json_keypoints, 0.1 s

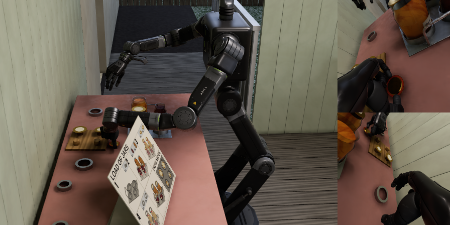R 522 -199 133, 34 2 -94, 43 89 17, 66, tips 15 6 125, 24 87 126, 6 88 126, -10 40 66, -22 39 59. L 502 195 11, 0 -2 -100, -19 98 -2, 27, tips 17 -18 107, 17 -76 107, 6 -45 64, -10 -41 57, -22 -42 52. Base. Camera 354 1930 1026, -5 -90 -44, -100 5 1
{"right": {"points": [481.8, -201.1, 246.0, 503.9, -237.5, 125.8, 541.1, -160.9, 140.5], "thumb": [14.9, 5.9, 124.6], "index": [23.9, 86.9, 125.6], "middle": [6.0, 87.6, 125.5], "ring": [-10.1, 40.3, 65.7], "little": [-21.6, 39.2, 59.5]}, "left": {"points": [501.3, 197.9, 130.9, 497.2, 218.1, 10.4, 506.2, 171.8, 11.5], "thumb": [16.6, -18.3, 106.7], "index": [16.6, -76.3, 107.4], "middle": [6.2, -44.6, 64.3], "ring": [-10.4, -41.4, 57.5], "little": [-21.8, -41.6, 51.9]}, "base": [0.0, 0.0, 0.000]}

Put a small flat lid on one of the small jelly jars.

{"right": {"points": [481.9, -201.3, 245.9, 504.0, -237.6, 125.6, 541.2, -161.2, 140.4], "thumb": [15.0, 5.3, 124.6], "index": [23.8, 87.8, 125.6], "middle": [6.0, 88.2, 125.5], "little": [-21.3, 39.3, 59.6]}, "left": {"points": [501.1, 198.5, 145.7, 498.4, 211.0, 25.4, 504.5, 179.7, 26.2], "thumb": [16.0, -21.6, 105.8], "index": [17.2, -71.8, 106.2], "middle": [6.2, -44.7, 64.4], "ring": [-10.6, -41.5, 57.3], "little": [-21.2, -40.7, 52.4]}, "base": [0.0, -0.1, 0.000]}
